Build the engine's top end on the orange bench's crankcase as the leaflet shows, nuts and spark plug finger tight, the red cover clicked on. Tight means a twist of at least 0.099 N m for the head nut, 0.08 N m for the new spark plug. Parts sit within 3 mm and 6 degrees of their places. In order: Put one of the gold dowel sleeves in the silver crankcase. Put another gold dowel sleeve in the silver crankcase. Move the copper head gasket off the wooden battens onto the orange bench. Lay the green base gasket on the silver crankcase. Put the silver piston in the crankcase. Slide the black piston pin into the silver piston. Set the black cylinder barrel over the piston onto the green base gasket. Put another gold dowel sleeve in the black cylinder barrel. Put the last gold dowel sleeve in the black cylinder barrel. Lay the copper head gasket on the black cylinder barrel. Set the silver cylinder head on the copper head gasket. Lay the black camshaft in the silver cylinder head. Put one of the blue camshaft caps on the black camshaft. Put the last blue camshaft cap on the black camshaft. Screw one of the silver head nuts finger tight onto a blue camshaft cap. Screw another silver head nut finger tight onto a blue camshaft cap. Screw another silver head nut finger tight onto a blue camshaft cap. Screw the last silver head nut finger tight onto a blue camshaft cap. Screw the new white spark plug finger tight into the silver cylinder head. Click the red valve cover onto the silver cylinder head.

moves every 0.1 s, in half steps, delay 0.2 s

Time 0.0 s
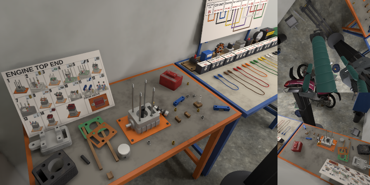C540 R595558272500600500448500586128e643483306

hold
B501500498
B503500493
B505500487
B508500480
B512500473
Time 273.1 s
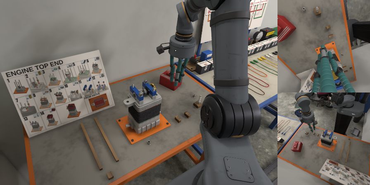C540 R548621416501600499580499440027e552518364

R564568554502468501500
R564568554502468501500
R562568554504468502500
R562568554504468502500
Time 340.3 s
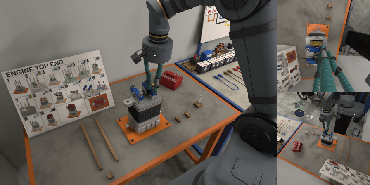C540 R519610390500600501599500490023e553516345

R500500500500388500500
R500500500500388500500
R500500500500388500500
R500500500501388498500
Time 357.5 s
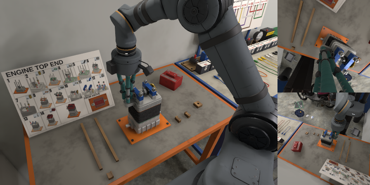C540 R493618383500600500484500599015e536524348

R499500502499614502500e507510499
R499500502500614500500
R499500502500614500500
R499500502499614502500
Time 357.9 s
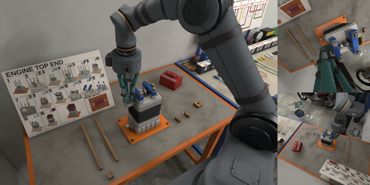C540 R493618383500600500572500570015e536525348

R499500502499612502500
R499500502500612500500
R499500502500614500500e503510499
R499500502500614500500
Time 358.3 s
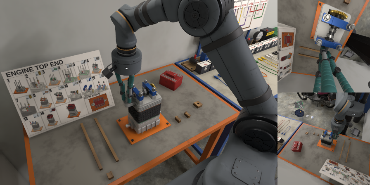C540 R493618383499600500600501493015e536526348

R499500502500614500500
R499500502500614500500
R499500502500614500500
R499500502500614500500
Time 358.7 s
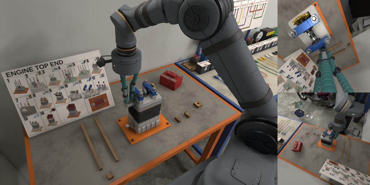C540 R493618383500600500568500427015e537527348

R499500502500614500500e502516494
R499500502500614500500
R499500502499606502500
R499500502500566500500
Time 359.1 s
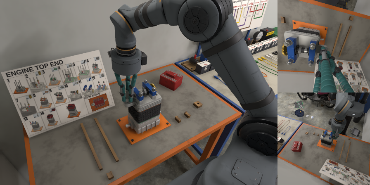C540 R493618383500600500479500402015e537529347

R499500502500524500500
hold
hold
R499500502500500500514
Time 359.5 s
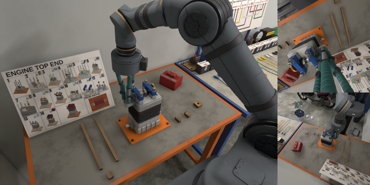C540 R493618383500600500434500425015e537530347

R499500502500500500511
hold
hold
R501502498500490500500
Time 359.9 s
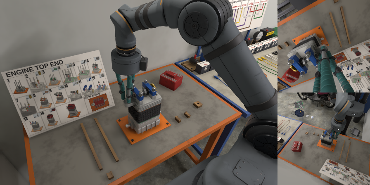C540 R493618384500600500434500425022e537530347

R501502498500450500500
R500500500500408500500
R500498500500388500500
R500500500499384502500
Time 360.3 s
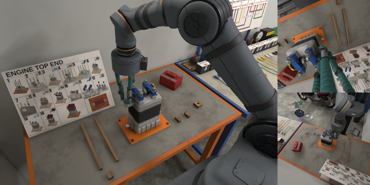C540 R493618383500600500440500420026e537530347

R500500500499384502500e501496503
R500500500500384500500
R500500500502384501500
R498500499499382502500
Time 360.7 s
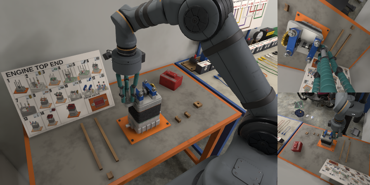C540 R493618383499600500517500402026e537528348

R500500500500382500500
R500500500500384500500e499500502
R501500498500384500500
R503500499500384500500
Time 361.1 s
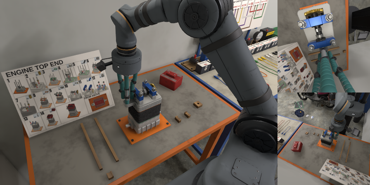C540 R493618383499600499592501460026e536526348

R500500500499384502500
R499500502499384502500
R500500500500382500500
R500500500500382500500e495498502
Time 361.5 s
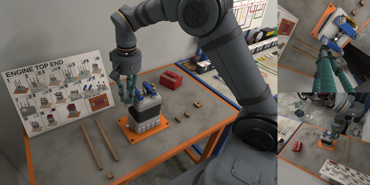C540 R493618383499600499590501544026e536525349

R500500500500384500500
R500500500500384500500
R500500500500384500500
R500500500500384500500e498498499
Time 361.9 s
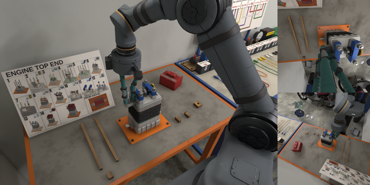C540 R493618383500600499523501597026e535524349

R500500500502384501500
R500500500502384501500
R500500500500384500500
R500500500500390500500
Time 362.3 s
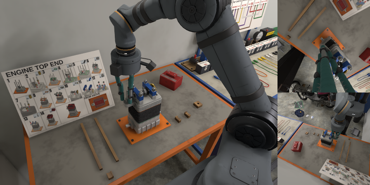C540 R493618383500600500441500581026e535523349

R500500500500432500500e500502500
R500500500500476500500
hold
hold
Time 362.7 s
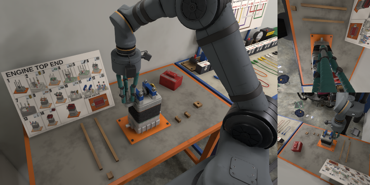C540 R493618383500600500402500521026e535522349

hold
hold
R500498500500500500474
R500500500
R500500500
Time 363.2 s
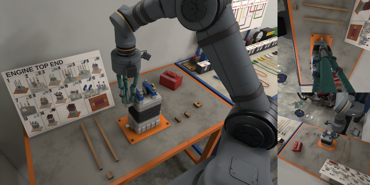C540 R493618383500600500402500519026e535523349

hold
hold
hold
hold
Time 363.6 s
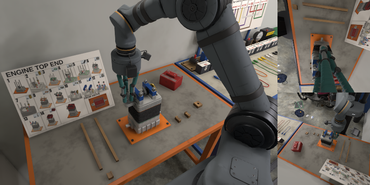C540 R493618383500600500402500519016e535523349

hold
hold
hold
R499500502500548500500
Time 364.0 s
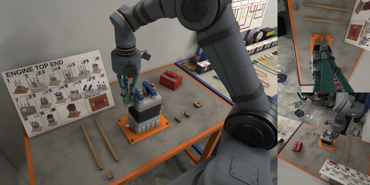C540 R493618383500600500402500519015e535523349

R499500502500596500500
R499500502501616498500
R499500502501616498500e500508500
R499500502500616500500
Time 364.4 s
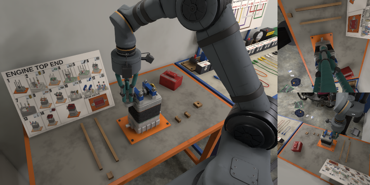C540 R493618383500600500414500552015e535523349

R500500500500618500500
R500500500500618500500
R500500500500616500500
R500500500500616500500e504512500
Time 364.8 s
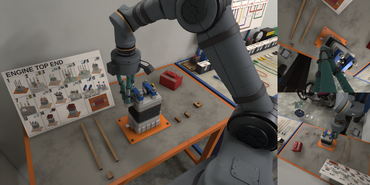C540 R493618383501600500485501599015e535524349

R500500500500618500500
R500500500500616500500
R499500502500616500500
R499500502500618500500
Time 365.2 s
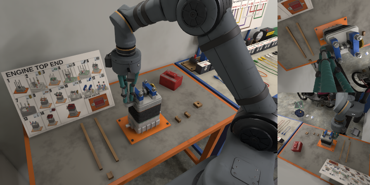C540 R493618383500600499557501582015e536525349

R499500502500618500500
R499500502500616500500
R499500502500616500500
R499500502498616499500
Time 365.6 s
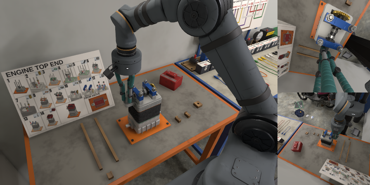C540 R493618383499600499600501508014e536526348

R499500502498618499500
R499500502501618498500
R499500502501616498500
R499500502500616500500
